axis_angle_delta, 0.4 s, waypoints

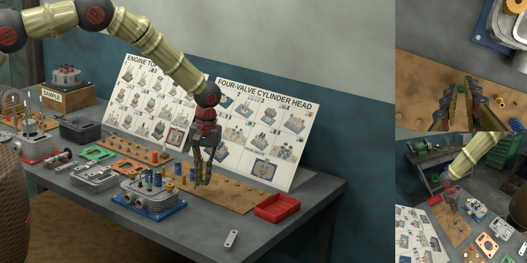R 710 173 60, -2 1 -100, -95 32 2, 12. Base. Camera 596 -1530 929, 5 92 -38, 100 -4 3

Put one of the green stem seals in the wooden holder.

position: 0.1 0.0 -3.0; rotation: -0.32 -0.95 0.07 0.7; gripper: 0.0
base: 0.1 0.0 0.0
